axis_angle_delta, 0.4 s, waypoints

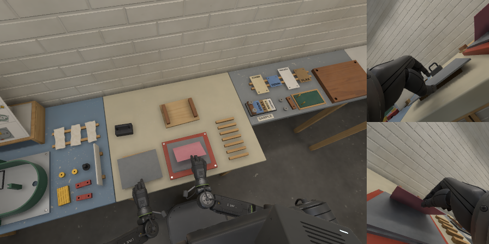R 396 10 905, 77 1 -64, 64 -16 76, 0, tips 13 34 106, 14 45 106, 5 37 56, -8 35 50, -18 34 45. L 346 266 857, 75 2 -66, -66 -2 -75, 14, tips 12 -21 104, 13 -58 105, 6 -36 62, -8 -34 55, -17 -33 50. Base. Camera 205 153 1830, 38 -15 -91, -26 -96 5

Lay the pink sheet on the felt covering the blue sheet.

right position: -1.5 0.0 -3.6; rotation: -0.34 0.08 -0.94 0.5; gripper: 0.0; thumb: 0.0 1.2 -0.3; index: 0.1 -1.0 -0.4; middle: 0.0 0.0 0.0; ring: 0.0 0.0 0.0; little: 0.0 0.0 0.0
left position: 1.7 0.0 -0.9; rotation: 0.16 -0.96 0.24 0.8; gripper: 1.4; thumb: 0.0 0.0 0.0; index: 0.0 0.0 0.0; middle: 0.0 0.0 0.0; ring: 0.0 0.1 -0.1; little: 0.0 0.0 0.0
base: 0.0 0.0 0.0
